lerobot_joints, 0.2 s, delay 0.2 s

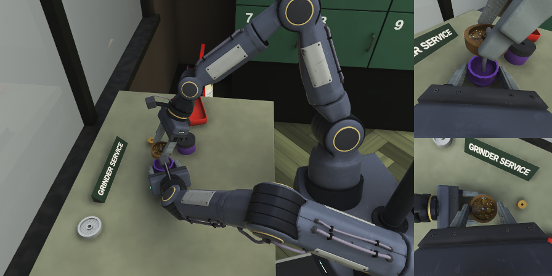R joints 7 20 -12 104 0 26 147, 523 -339 97, 47 8 -88, 18 -98 0, 60. L joints -30 81 5 61 77 31 57, 523 -333 15, 8 -91 -42, -100 -9 0, 68. Torso joints 502. Base. Camera 540 377 845, -15 -69 -71, -97 22 -1
{"right_j1.pos": 7.3, "right_j2.pos": 19.8, "right_j3.pos": -12.3, "right_j4.pos": 103.6, "right_j5.pos": -0.1, "right_j6.pos": 26.0, "right_j7.pos": 147.2, "right_grip.pos": 55, "left_j1.pos": -30.1, "left_j2.pos": 81.0, "left_j3.pos": 4.7, "left_j4.pos": 61.1, "left_j5.pos": 77.4, "left_j6.pos": 31.4, "left_j7.pos": 57.2, "left_grip.pos": 62, "t1.pos": 502.0, "forward.pos": 0.0, "left.pos": 0.0, "turn_left.pos": 0.0}

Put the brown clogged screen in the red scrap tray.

{"right_j1.pos": 4.4, "right_j2.pos": 16.7, "right_j3.pos": -13.7, "right_j4.pos": 101.6, "right_j5.pos": -1.7, "right_j6.pos": 31.2, "right_j7.pos": 149.6, "right_grip.pos": 46, "left_j1.pos": -30.1, "left_j2.pos": 81.2, "left_j3.pos": 4.6, "left_j4.pos": 61.2, "left_j5.pos": 77.2, "left_j6.pos": 31.1, "left_j7.pos": 57.0, "left_grip.pos": 53, "t1.pos": 501.6, "forward.pos": 0.1, "left.pos": -0.1, "turn_left.pos": 0.0}
